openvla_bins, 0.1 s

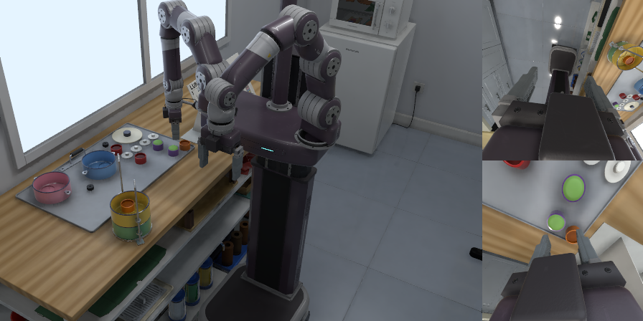R -268 -113 2058, -3 83 56, -17 -55 82, 52. L -57 20 1364, -4 83 56, -86 -32 41, 94. Base. Camera 1174, 4 -83 -56

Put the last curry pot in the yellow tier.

134 125 135 128 125 125 142 128 128 128 128 128 128 255 128 128 128
